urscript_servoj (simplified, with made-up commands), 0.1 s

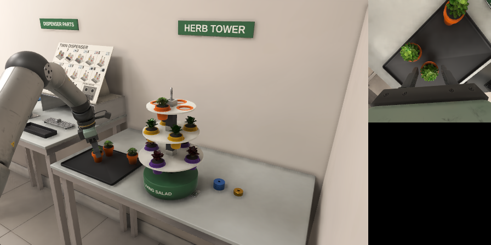R joints -33 53 0 71 -14 52 -102, 621 318 52, 16 -13 -98, -61 -79 0, 58. Torso joints 436. Base. Camera -58 -470 560, 82 45 -35, 49 -87 2
servoj([-0.5688, 0.9302, -0.0042, 1.2426, -0.2461, 0.9124, -1.7732])
rq_move(119)
set_torso([0.436])
set_base([0.000, 0.000, 0.0000])

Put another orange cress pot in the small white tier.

rq_move(159)
